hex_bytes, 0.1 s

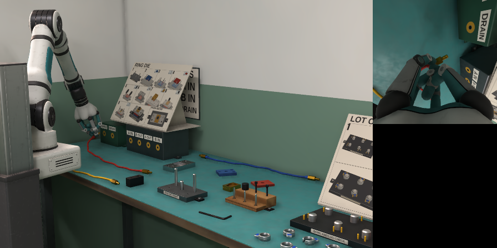R -417 450 2276, 26 94 23, 86 -12 -50, 2, tips 0 -9 144, -22 7 86, -2 -4 129, -4 13 145, 14 5 110. Base. Camera 531, 0 18 98, 100 1 0

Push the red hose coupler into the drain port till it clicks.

8987B98737DB7F987DFFF800800800800800800800800800800800800800800800800800800
